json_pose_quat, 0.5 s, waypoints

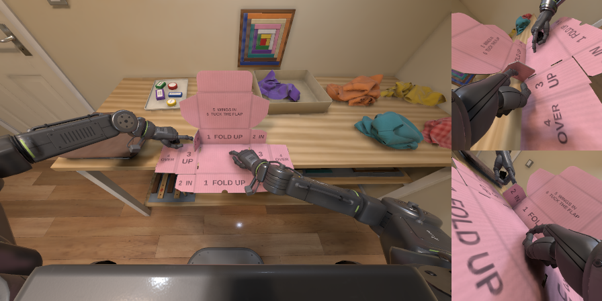R 455 -52 788, 35 21 -91, 78 46 41, 0, tips 27 66 79, 24 91 102, 4 34 54, -8 32 49, -19 31 46. L 505 200 822, 4 -10 -99, -37 92 -11, 0, tips 27 -66 79, 22 -120 81, 5 -34 54, -8 -32 50, -19 -32 46. Base. Head 0 52. Camera 127 1 1292, 62 0 -79, 0 -100 0
{"right": {"position": [0.455, -0.052, 0.788], "rotation": [0.104, 0.483, 0.849, 0.184], "gripper": 0.000, "thumb": [0.027, 0.066, 0.079], "index": [0.024, 0.091, 0.102], "middle": [0.004, 0.034, 0.054], "ring": [-0.008, 0.032, 0.049], "little": [-0.019, 0.031, 0.046]}, "left": {"position": [0.505, 0.200, 0.822], "rotation": [0.012, -0.189, 0.980, -0.056], "gripper": 0.000, "thumb": [0.027, -0.066, 0.079], "index": [0.022, -0.120, 0.081], "middle": [0.005, -0.034, 0.054], "ring": [-0.008, -0.032, 0.050], "little": [-0.019, -0.032, 0.046]}, "base": [0.000, 0.000, 0.000], "head": [0.000, 0.907]}

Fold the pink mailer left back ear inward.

{"right": {"position": [0.456, -0.052, 0.783], "rotation": [0.103, 0.485, 0.850, 0.179], "thumb": [0.027, 0.061, 0.084], "index": [0.023, 0.088, 0.104], "middle": [0.004, 0.033, 0.055], "little": [-0.018, 0.031, 0.046]}, "left": {"position": [0.494, 0.134, 0.809], "rotation": [0.014, -0.346, 0.938, -0.035], "index": [0.022, -0.114, 0.088], "ring": [-0.008, -0.031, 0.050]}}
